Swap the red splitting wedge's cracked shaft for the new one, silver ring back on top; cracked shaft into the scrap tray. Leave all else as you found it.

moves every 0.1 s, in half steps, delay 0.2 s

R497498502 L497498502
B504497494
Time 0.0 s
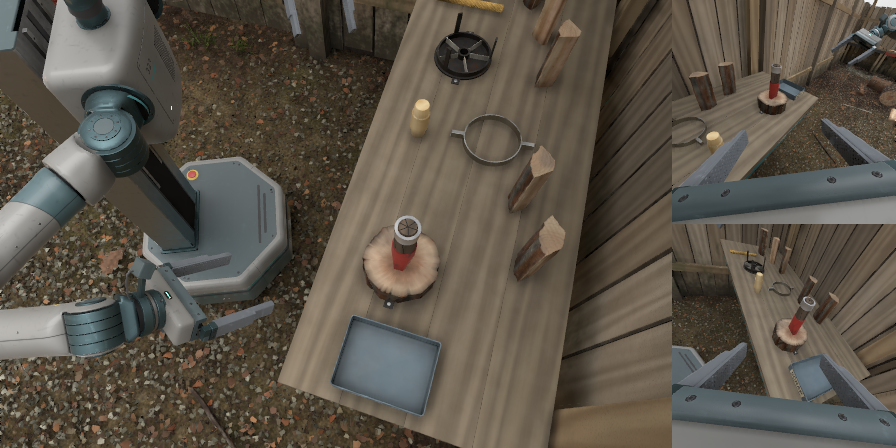C567 R449712310565563542566481427128e323688288 L483715460518547414410471466128e440752557

B514489479
B525479461
R507504493 L507502493 B534472448
B537469444
B533472449
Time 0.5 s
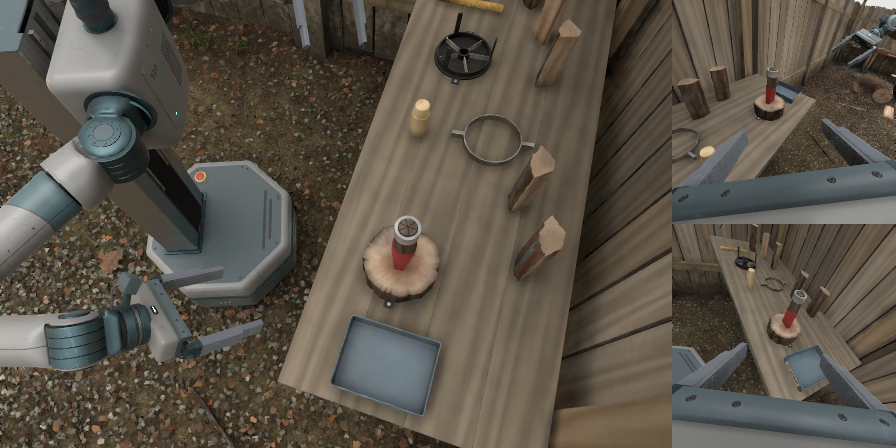C567 R446711299569563537560480422128e319688287 L491715446511546412408472473128e453752548

B523480463
B510491482
hold
hold
hold
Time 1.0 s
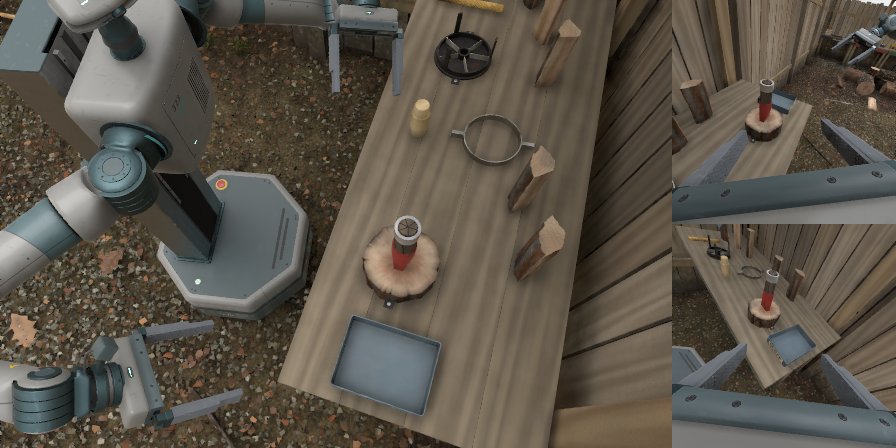C567 R441712277573563528549481415128e312688283 L505715416499547412405471486128e484752521

hold
hold
hold
hold
hold
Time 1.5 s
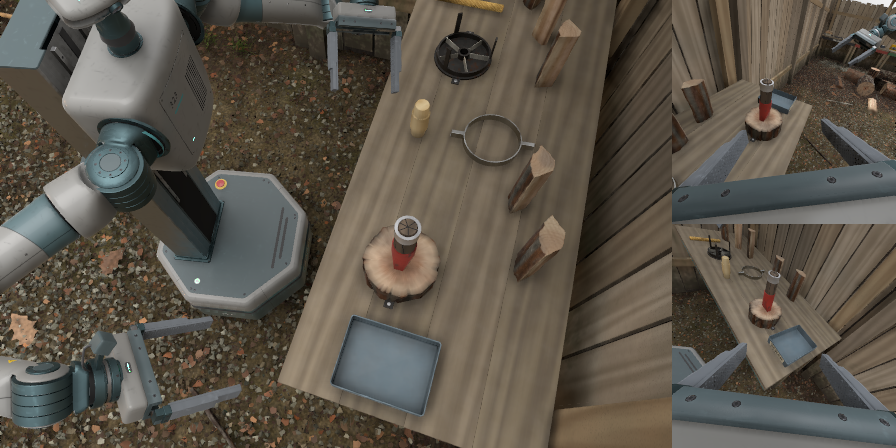C567 R441712278573563528549481415128e312688283 L505715417499547412405471485128e483752521

hold
hold
R513500510 L506512511501494499500
R530504519503502500495 L514528526506486497500
R560508536504502499500 L531556548511474494500
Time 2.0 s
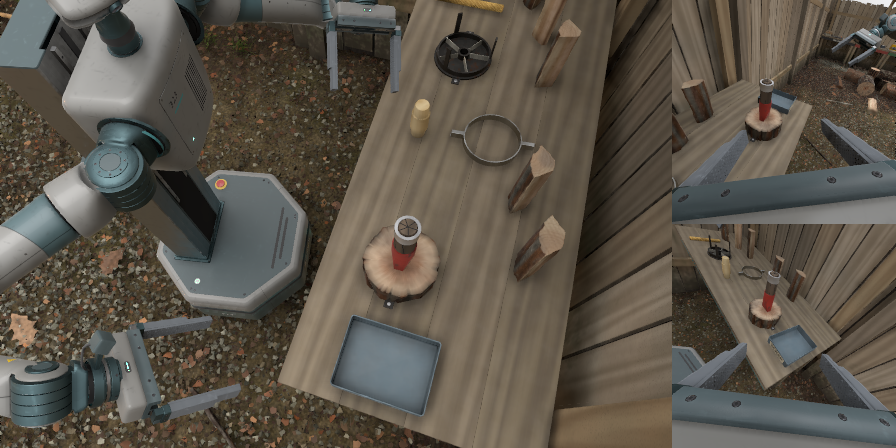C567 R441712278573563528549481415128e312688283 L505715418499547412405471485128e483752521

R587514549506502500497 L543578567516466493497
R605516559507504499500 L552594578517460492500
R614518562507504499496 L554600584518456490500
R614518565509504497500 L553600585518454490500
R615518566509504497497e615486435 L551598587520454489497e425534549
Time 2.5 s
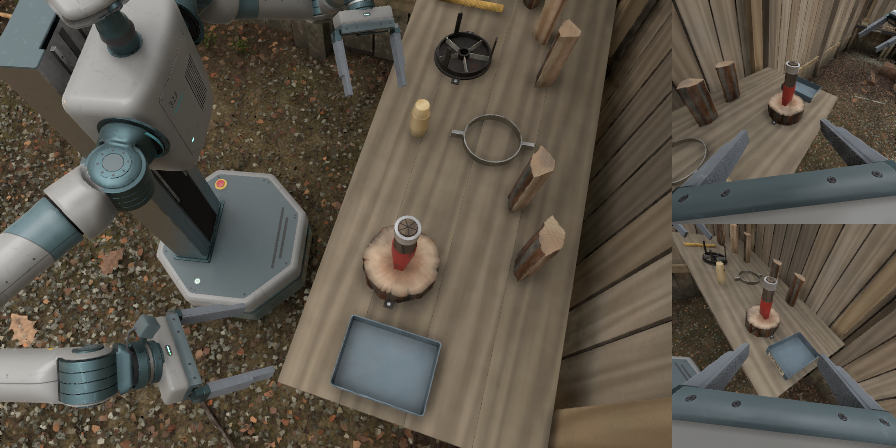C567 R457715286573562529548484413116e321683275 L513729429520554418410478463125e474756531

R615520569509504497500 L553600588520454492500
R612520575509504497496 L553600588520456492500
R608520579509504497500 L553600585520456492500
R604520583509504497496 L549598578518458490500
R598520589509504497500 L545598554516466493500
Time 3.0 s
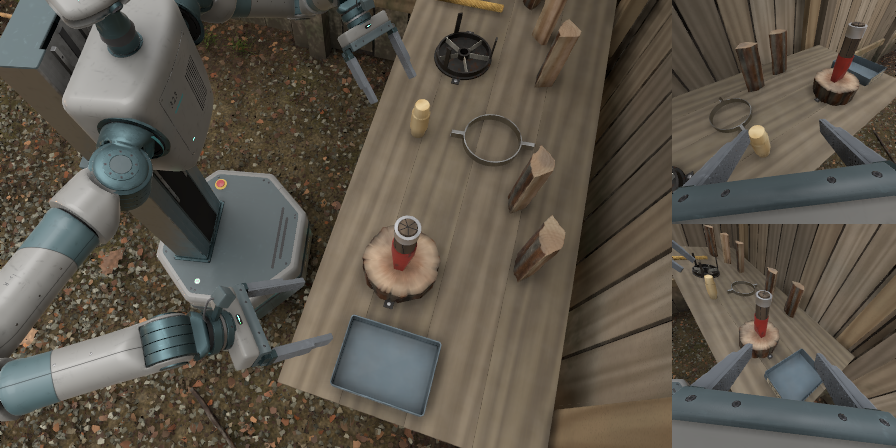C567 R482720300574560530545489411109e346680262 L525751447548562438426491433122e458763542

R594520593510506499497 L539594529510478496497
R590520597 L531580506506490497497
R585522601507506499496 L523562495
R581520605509504497500e661594504 L513536493
R578522605509504497497e657588517
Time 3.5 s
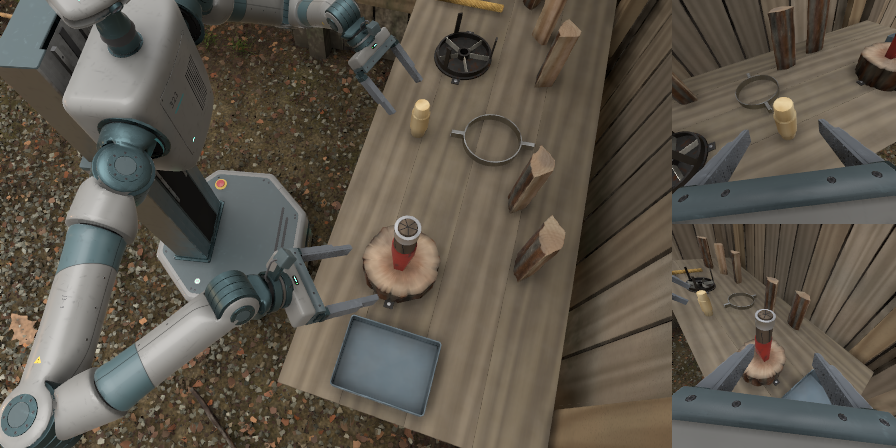C567 R503725319575558532542494410098e377694253 L534771455561565454440500420119e447771542

R568532598509504497500e638578527
R557546584507504499500
R533564557
R512572533
R497568511
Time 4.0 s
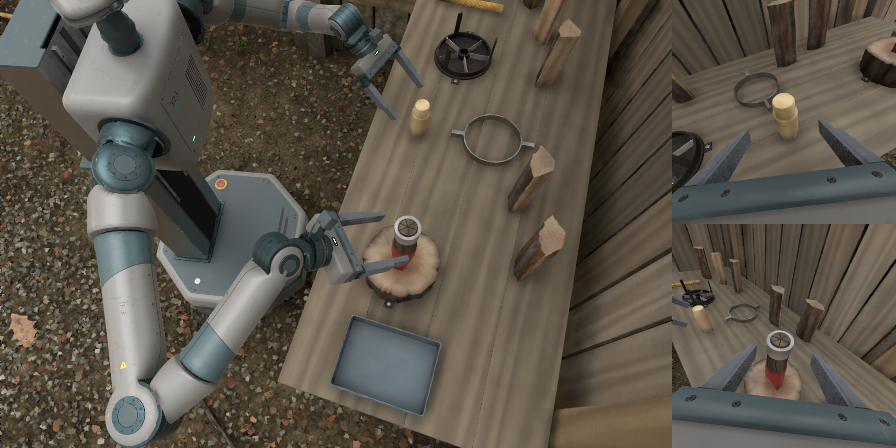C567 R518732339577555533540499408095e409713256 L535774455561565454440500420119e445773541

R491556503
R492534500
hold
hold
hold
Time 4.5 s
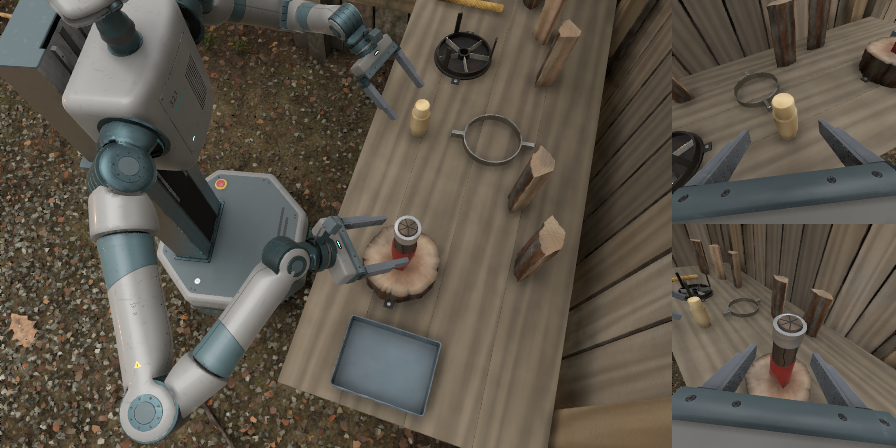C567 R519745342577554533539500408095e410720257 L535774454561565454440500420119e445773541

hold
hold
hold
R497496500 L497496503
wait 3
R507504504500500500494 L506506494500500500494
R518512510500500500481 L513516487500500500478
R535524516 L526528475
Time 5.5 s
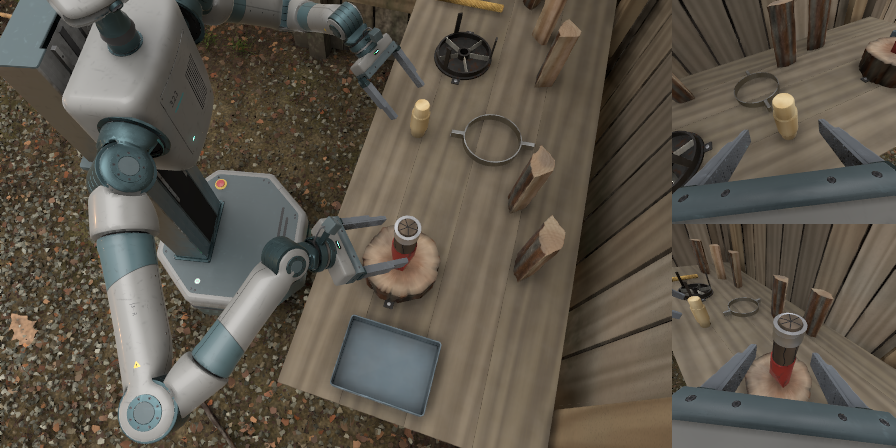C567 R518745342577555533539500408095e410720257 L535774455561565454440500420119e445773541

R545530520500500500494 L536538468499500501484
R544530519 L544544462
R532524516e535522516 L544546462500500500493
R517514509 L536538468
L524528476
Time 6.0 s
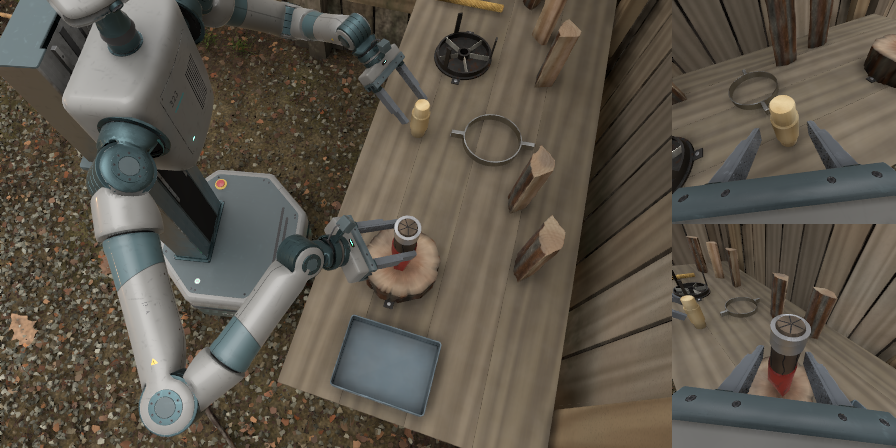C567 R526749345577555533540500408070e417726260 L541780449561565454440500420081e448776535

L513514487499498499500
hold
R499498501
R499498501500500500460 L500498500500500500460
R499498501500500500460 L500498500500500500460
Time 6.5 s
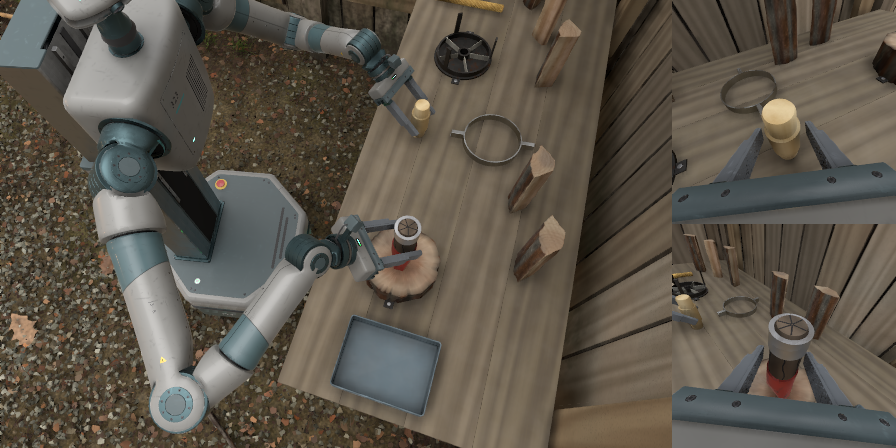C567 R528751345577555533540500408070e419727261 L546786444561565454440500420074e450779529

R499498501500500500460 L499498501500500500460
R499498501500500500490 L499498501500500500490
R499496501500500500490 L499496501500500500490
R499484501500500500490 L499484501500500500490
R499468501 L497466500
R499442501 L497436497
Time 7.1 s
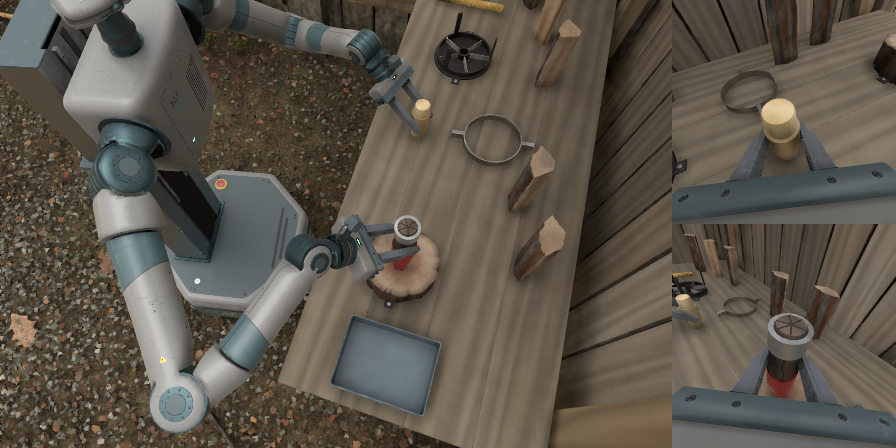C567 R528751345577555533540500408049e419727261 L546786444561565454440500420049e450779529

R497420500 L494414489
R499406496 L493402470500504500500
R502410487 L488402445500510500500
R512448458 L484414418500514500500
R522492425 L480424397499516499500
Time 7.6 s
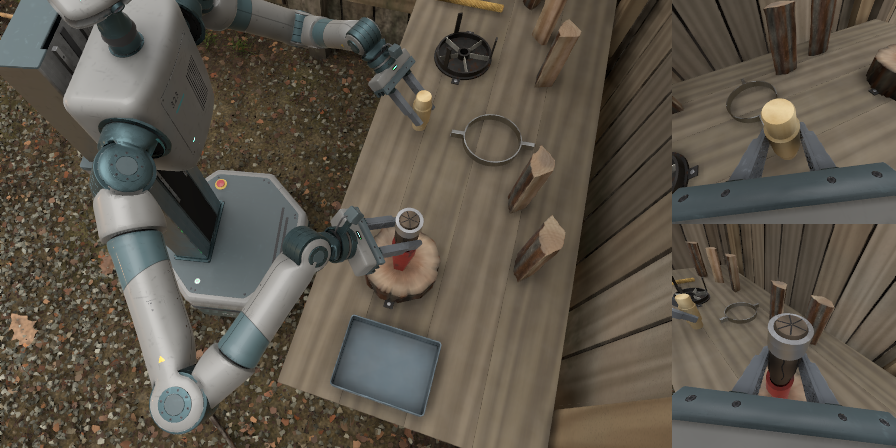C567 R528740345577555533539500408049e422723261 L546774442561565454440500420049e458775527

R531528397e441482477 L477434385499518499500
R532546384e441486480 L474438380500518500500
R532552387e451488484 L474438380500520500500
R529548398 L476440381500518500500
R523536421 L476440381499518499500
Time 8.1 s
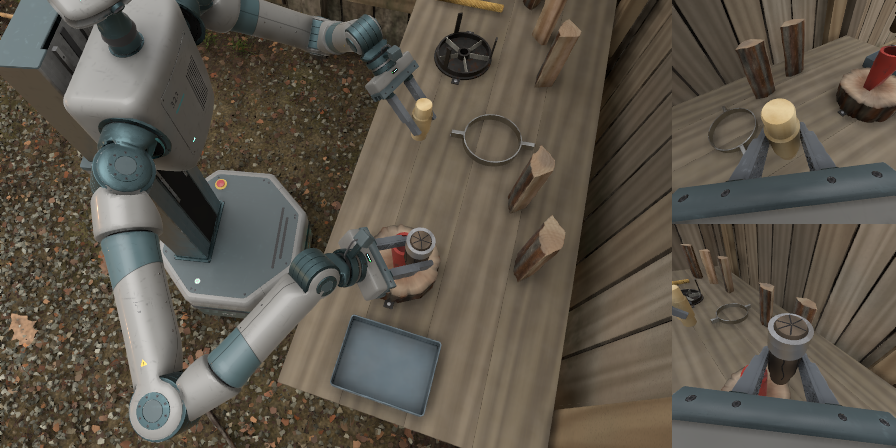C567 R533738330577555534540500408049e414717258 L542758421555565448431500427049e473770512

R515522446 L476440381499518499500
R506512475 L474438380497518500500
R502504490 L473438381499520501500e545458394
L474442380500520500500
L474446380499518499500
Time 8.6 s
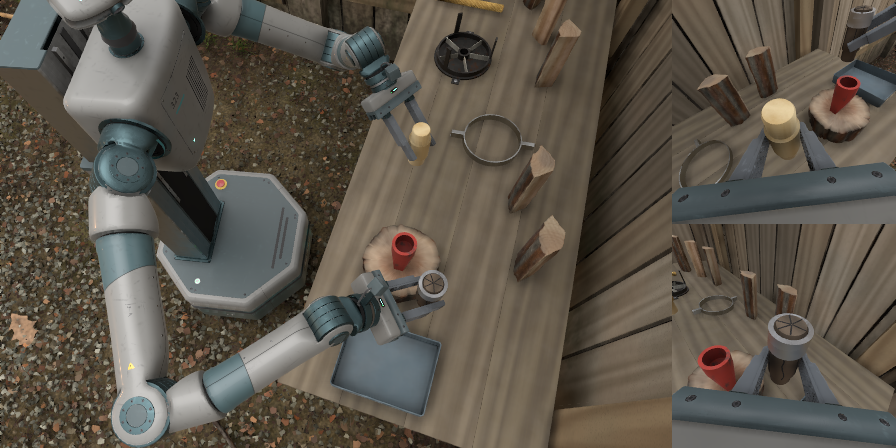C567 R538746313577555533540500408049e409716256 L537746395548565441422500437049e486762492

L474456377499518499500
L472466374499518499500
L472476371499518499500e508468400
L472484371499518499500e501472401
L473494375499518499500e495476407
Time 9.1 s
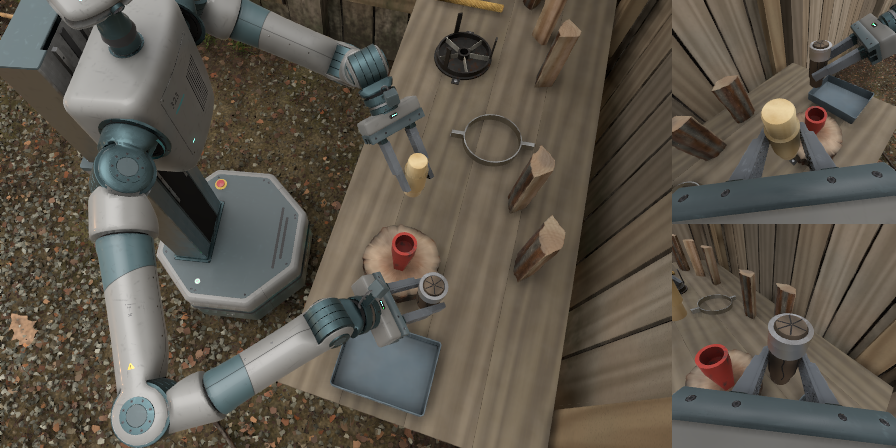C567 R538747313577555533539500408049e409716256 L532736368539565435414500449049e493753470

L476500387499516499500e492480418
L481512418497512500500
L488520453
L495518483
hold
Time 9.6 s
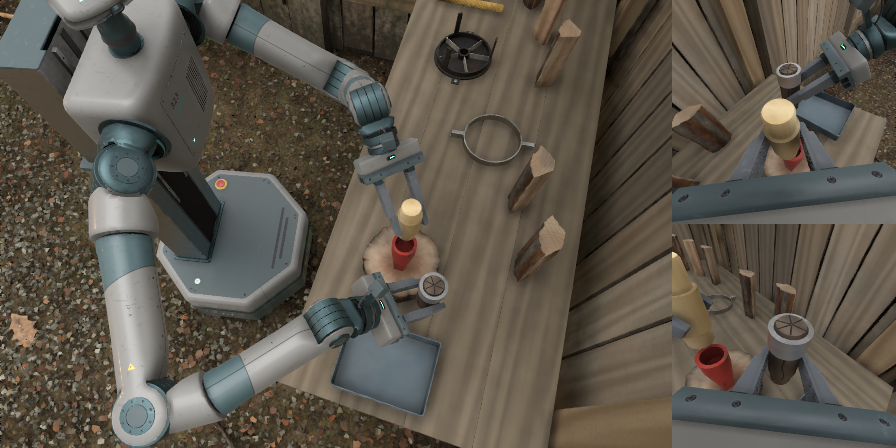C567 R538747313577555533539500408049e409716256 L527735342531565430409500459049e492748451

L499500501500500500500
hold
hold
R497496503
hold
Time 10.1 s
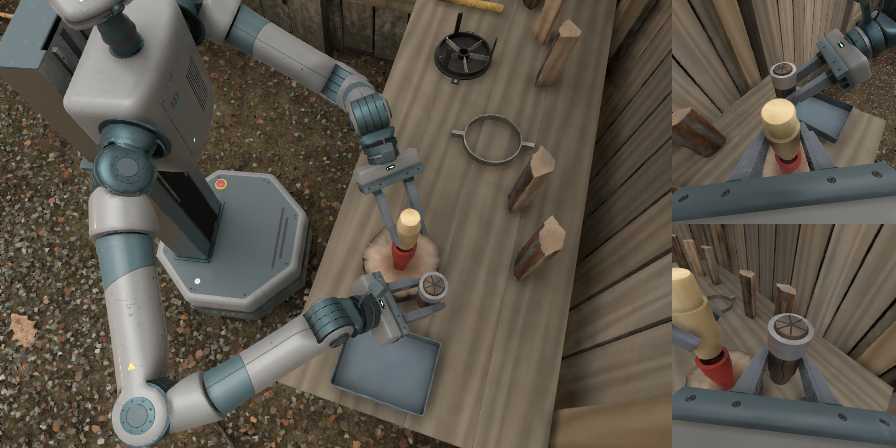C567 R538747313577555533540500408049e409716256 L526738340530564430408499460049e491749450

hold
L497496506
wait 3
L499502504
L499510507
L499518507
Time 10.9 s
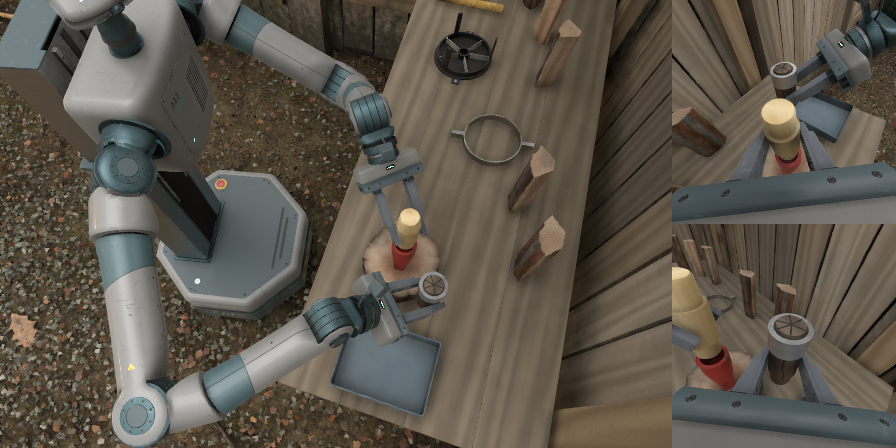C567 R538747313577555533540500408049e409716256 L526738340530564430408499460049e491749451

L499528504
L497540503
L497550503
L497550503
L497540503
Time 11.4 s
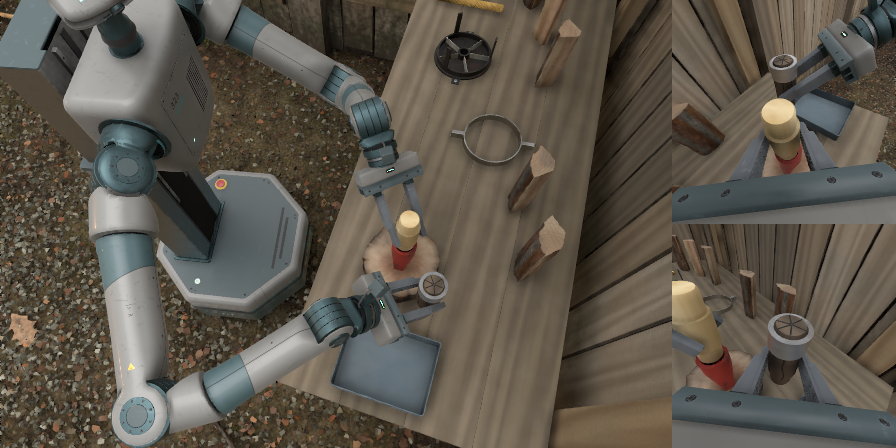C567 R538747313577555533540500408049e409716256 L527743341530564430408499460049e490753452

L497522503
L497510503
hold
hold
L499500501500500500523
